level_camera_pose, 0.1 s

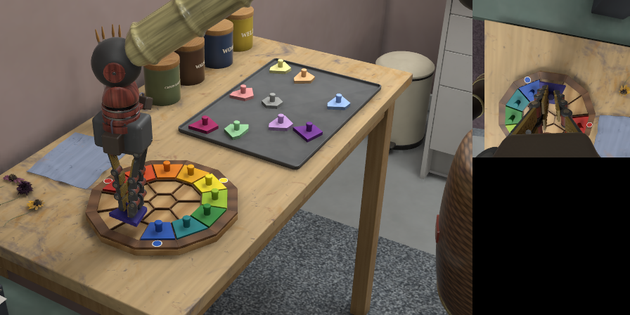R -198 790 1113, -1 100 0, -94 -1 33, 12. Base. Camera 1721, 0 53 85, 100 0 0
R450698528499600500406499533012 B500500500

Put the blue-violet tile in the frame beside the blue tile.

R450699528499600500405499532000
